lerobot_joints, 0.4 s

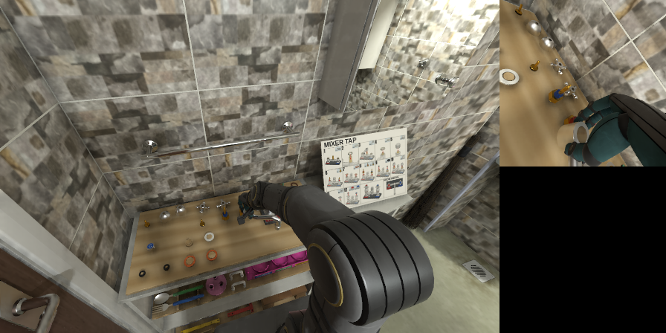R joints 8 -2 8 132 21 15 -33, 446 26 106, 1 -7 -100, 97 24 -1, 25, tips 13 20 104, 21 58 105, 4 58 105. Torso joints 425. Camera 22 136 668, 75 -21 -63, -27 -96 0
{"j1.pos": 7.9, "j2.pos": -2.1, "j3.pos": 8.0, "j4.pos": 131.9, "j5.pos": 20.8, "j6.pos": 14.9, "j7.pos": -33.5, "grip.pos": 31, "thumb_x.pos": 12.5, "thumb_y.pos": 20.5, "thumb_z.pos": 104.2, "index_x.pos": 21.0, "index_y.pos": 57.5, "index_z.pos": 105.0, "middle_x.pos": 4.2, "middle_y.pos": 58.3, "middle_z.pos": 105.1, "t1.pos": 424.7}

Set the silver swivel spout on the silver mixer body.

{"j1.pos": 16.7, "j2.pos": -2.5, "j3.pos": 13.8, "j4.pos": 126.5, "j5.pos": -21.1, "j6.pos": 21.1, "j7.pos": 17.9, "grip.pos": 12, "thumb_x.pos": 16.4, "thumb_y.pos": 55.9, "thumb_z.pos": 88.2, "index_x.pos": 18.1, "index_y.pos": 39.6, "index_z.pos": 98.9, "middle_x.pos": 4.3, "middle_y.pos": 41.4, "middle_z.pos": 97.2, "t1.pos": 424.8}
